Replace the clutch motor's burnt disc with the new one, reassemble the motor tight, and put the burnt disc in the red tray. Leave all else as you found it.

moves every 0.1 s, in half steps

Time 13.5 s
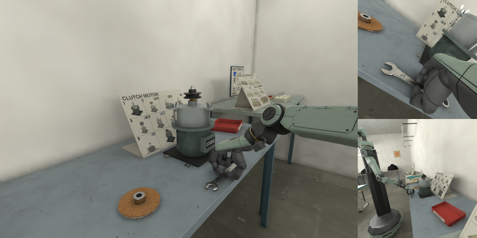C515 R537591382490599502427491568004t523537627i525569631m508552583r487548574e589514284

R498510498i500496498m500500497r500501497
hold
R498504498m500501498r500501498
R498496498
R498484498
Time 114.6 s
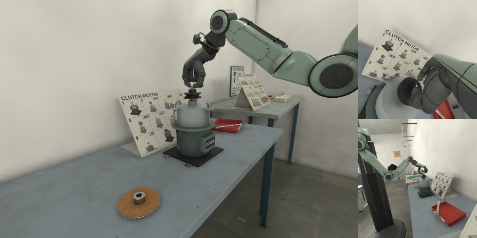C515 R515517431493599509455489589011t523535628i523578630m508552589r487548579e597509359

R500500498501578496500
R498500498501580496500
R499500496501584496500
R499500496501586496500
R499500496500572498500t499501500
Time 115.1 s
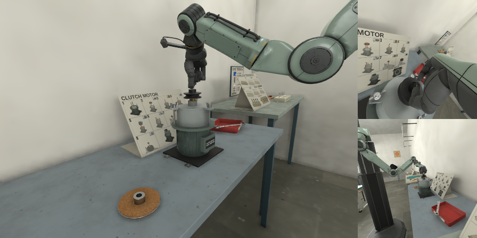C515 R515517431502599510530490595011t523535628i523578630m508552589r487548579e581500358

R500498498500536498500
hold
hold
hold
hold
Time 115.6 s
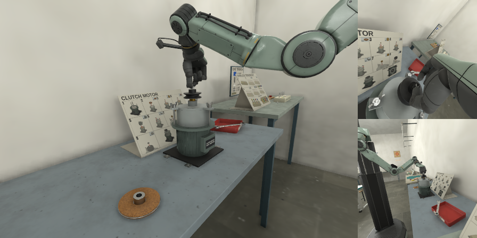C515 R515517430503599510539489592010t522536628i523578630m508552589r487548579e577496359

Ri500499500
Rt500504500i500495500
hold
Ri501495500
Rt500498500i500495500
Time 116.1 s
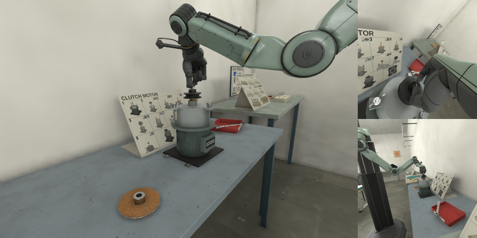C515 R515517430503599510539489592006t522538629i524573630m508552589r487548579e576496359

Ri500495500
Ri500495500
Rt500501500i500499500
Rt501504498i501498498m500500498r500500499
Rm500500497r500501497
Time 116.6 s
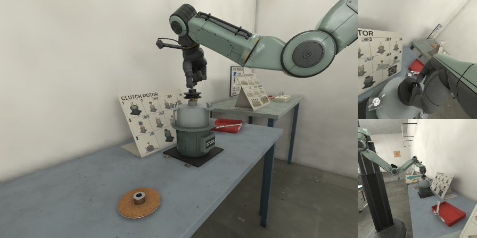C515 R515517430504599510539489592004t522537628i525569630m508552588r487548579e576496359

R500502500500496500500t501504499i501496499m500500496r500500497
R500502502500466500500t500504499i500496499m500500497r500500497
R499502504498432500500i500495499m500500497r500501497
R499502504500418500500t501505498i501495498m500500497r500501497
R499504504502416500500
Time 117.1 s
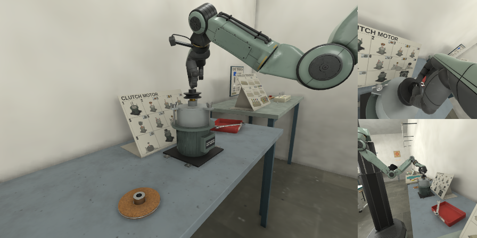C515 R515517431500599510498490599004t522537629i525568631m508552583r487549574e586503357

R500504502500416500500t501507497i501494497m500500497r500501497
R499504504500420500500
R499504504500422502500t501508497i501493497m500500497r500501497
R499504504500424502500
R499504504500424500500t501509496m500501497r500501497
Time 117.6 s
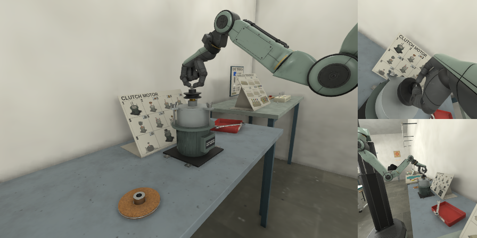C515 R514517431493599507425490565004t522537629i525568631m508552579r487551570e598508362

R498504504500424500500
R498504504500424502500
R498504504498422502500i501493496m500501498
R498504504498420500500
R498504504498420500500
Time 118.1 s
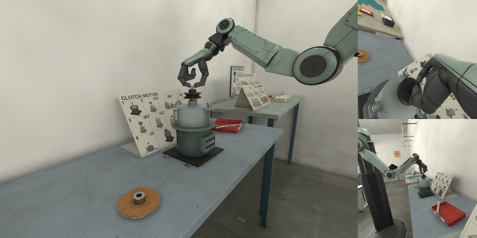C515 R513517430490600500401490497005t523537629i525568630m508554576r487551568e598502375

R498504504498420502500
R498502502498422502500
R498502502500430500500
R498502502500436500500
R498502502498442500500
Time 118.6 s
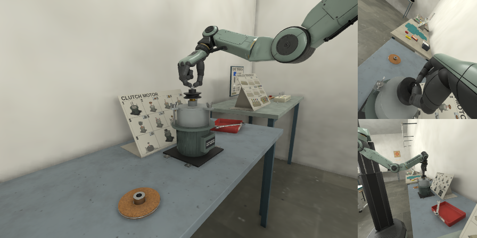C515 R513517430492599494424490435005t524537629i524568630m508554576r487551568e589486390

R498502502498450500500
R498502502500456500500
R498502502500458500500
R498502502500460500500
R498502502500466500500
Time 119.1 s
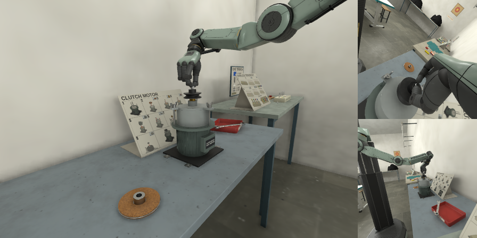C515 R513517429495599491456489411005t524537629i524568630m508554576r487551568e580468398

R498502502500480500500
hold
Rt498508496
hold
Rt499505498i501495498
R498502502500502500500t501501500i500499500
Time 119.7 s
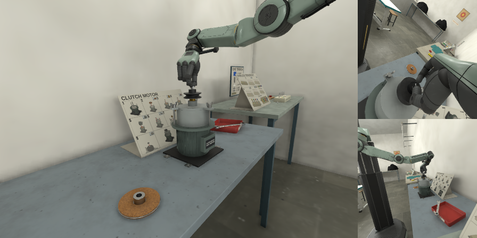C515 R513517429495599491461490408005t523538629i525569630m508554576r487551568e578463399

R498502504500508500500t501499500i500501500
R499504504500522500500
R502502502500536500500t500498500i500501500
R502502500500542500500t500498500i500501500
R502500500500542500500t500495500i499505500
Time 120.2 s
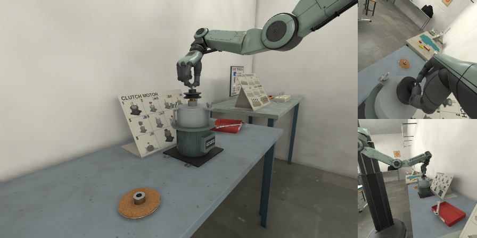C515 R512517430493600493437490423008t523536628i524570630m508554576r487551568e583475396

R502500500498544500500t500497500i499509500m500499506r500498505
R502502500498552502500t499499500i499506500m500499507r500499506
R502502502500560502500t499502500m500500507r500499506
R502500500500564500500m499500507r500499506
R502500500500572500500m499499506r500499505
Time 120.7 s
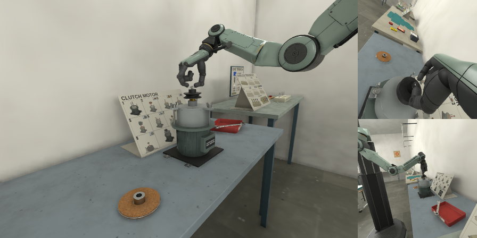C515 R513517431490599496406490468012t523535628i523578630m508553586r487549577e593492386

R502500500502578500500m500499505r500499504
R502500500502578500500
R504500499500578500500
R504502499500578500500
R502502500502576500500
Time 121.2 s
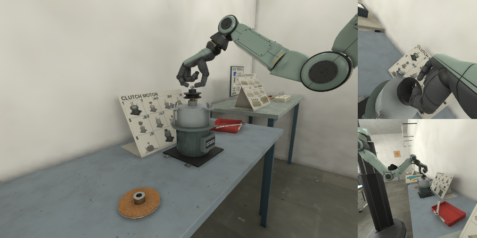C515 R514517431490599503410490542011t523535628i523578630m508552589r487548579e600506369

R502500500502576500500
R502500498502576498500
R500502498502574498500
R500502498502574498500
R500500498500576498500
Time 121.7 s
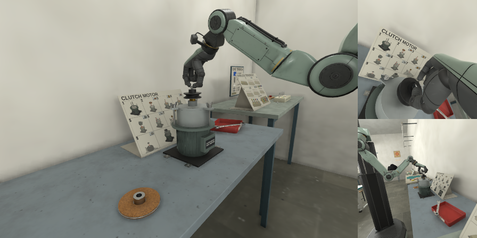C515 R515517431494599509460489591011t522535628i523578630m508552589r487548579e596508359

R501500496501580496500
R501502496501582496500
R499500496501584496500
R499500496501584496500
R498498498501558496500
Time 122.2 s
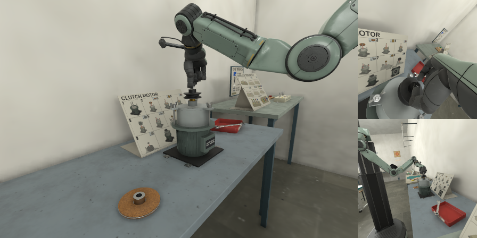C515 R515517430502599511535489593011t522535628i523578630m508552589r487548579e579498358

hold
R502498498498504498500
hold
Rt500501500i500499500
Rt500504500i501496500
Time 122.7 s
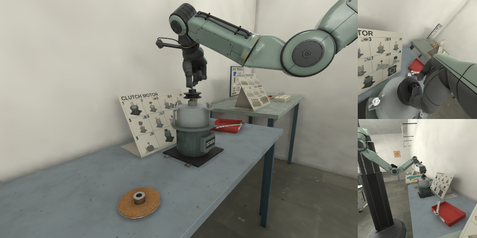C515 R515517430504599510539489591010t522535629i523577630m508552589r487548579e576496359

Rt500505500i501495500
Ri501495500
Rt500498500i500495500
Ri500495501
Ri500495501
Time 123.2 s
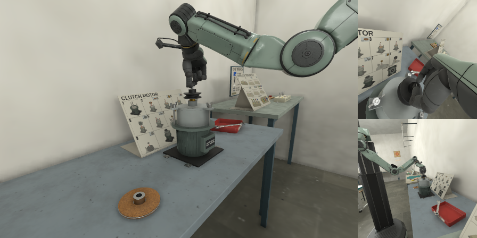C515 R515517430504599510539489591006t522536629i524569631m508552589r487548579e576496359

Rt500500499i500500499
Rt500503499i500499498m500500499r500500499
Rt500504499i500498498m500500497r500500497
R500500500500498500500m500500496r500500496
R500502502500470500500t501504499i501496499m500500496r500500496
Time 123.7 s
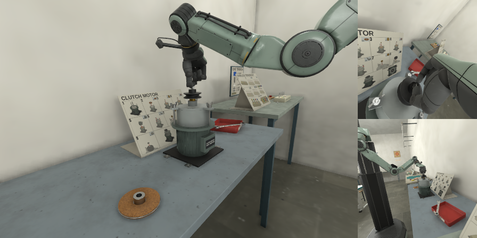C515 R515517430504599510535490593004t522537629i524569630m508552586r487548576e576496359

R499502504500434500500t501505498i501495498m500500496r500500497
R501502504500418500500t501506498i501494498m500500496r500500497
R499502504500416500500m500500496r500500497
R499504504500418502500m500500496r500501497
R499504504500420502500
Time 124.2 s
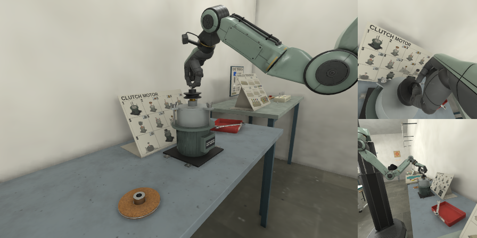C515 R514517431496599509461490592004t522537629i525568630m508552579r487549571e592506358

R499504504502422502500t501507497m500501497r500501497
R499504504500422502500
R498504504500422500500
R498504504500422500500m500501498r499502499
R498504504498422502500
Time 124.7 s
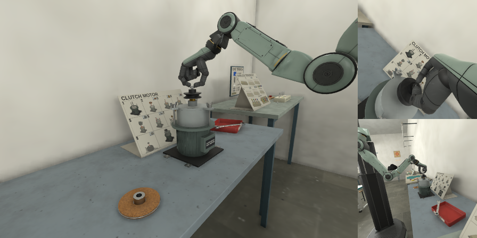C515 R514517431492599506413490548005t523537629i525568631m508554577r486550568e600507366

R498504504498422502500
R498504504500420502500
R496504503498420500500
R496502501498420500500
R496502501498424500500
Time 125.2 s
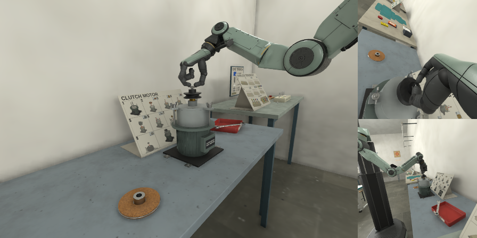C515 R513517430490599497406490467005t523537629i525568630m508554576r486552568e595496382

R498502502498432500500
R498502500498436500500
R498502500500440500500
R498502500500448500500
R498502502500454500500
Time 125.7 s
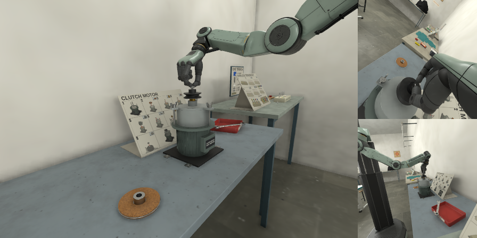C515 R513517430493599492438490423005t523537629i525568630m508554576r486552568e585478394

R498502502500458500500
R498502502500460500500
R500502500500472500500
R500502500500488500500
hold
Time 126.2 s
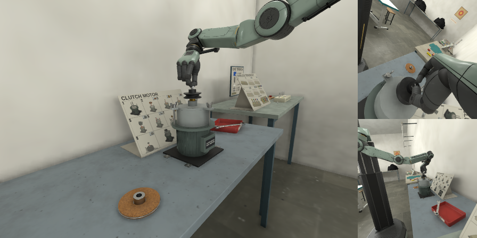C515 R512516430495599491459490410005t523538629i524568631m508554576r486552568e579465399

hold
R500498502
R500492502
R500484500
R502478502
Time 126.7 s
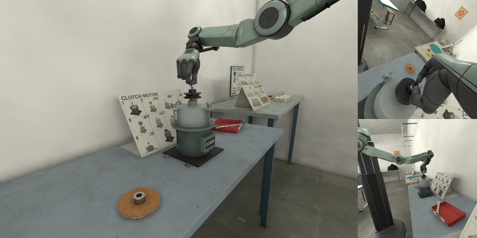C515 R512514430495599491459490410004t523538629i524568631m508554576r486552568e579465399

R506474517500502498500
R511470536500508500500
R524482566498518500500
R539498592498528500500
R554518596500536500500
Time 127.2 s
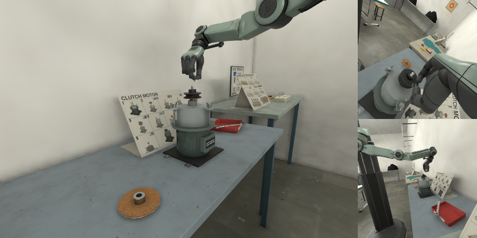C515 R519510446494599491444489418004t523538629i524568631m508554576r486552568e582455407

R561536587502542500500
R563552561502540500500
R560558538502536500500t499505498i501494497
R556566517502534500500
R555570497500528500500
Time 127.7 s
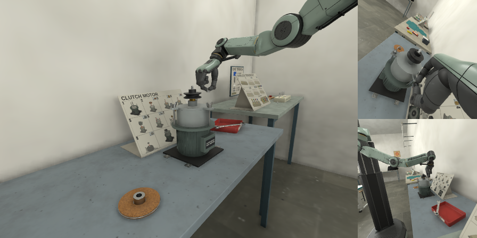C515 R534524459492599494420490440004t522538629i524568631m508554576r486552568e598471408

R553574481500524502500
R553578465502516500500
R553586448
R550588440500496500500
R546586437498486500500
